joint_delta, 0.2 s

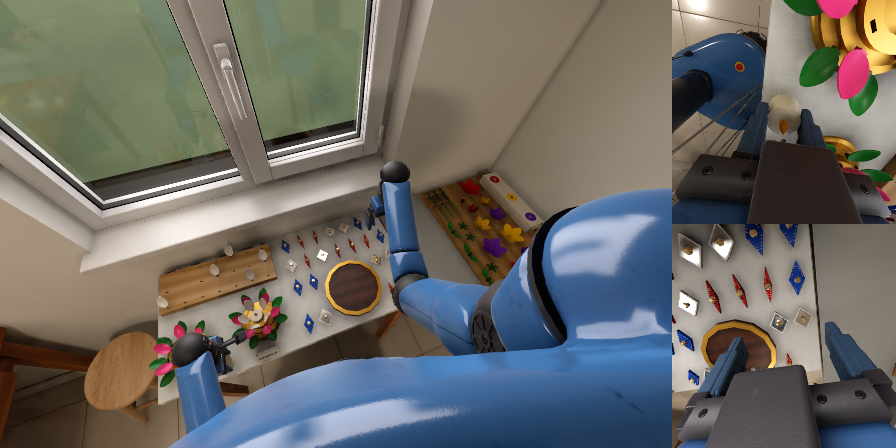R joints 16 18 90 0 -108 -16, 524 -341 964, 0 0 -100, 0 -100 0, 94. L joints 11 -22 110 0 -88 80, 291 256 832, 0 0 -100, 100 1 0, 37. Torso joints 791. Base. Camera 98 -23 1705, 52 -18 -83, -33 -94 0

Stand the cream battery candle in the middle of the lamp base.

L512501583500415488498
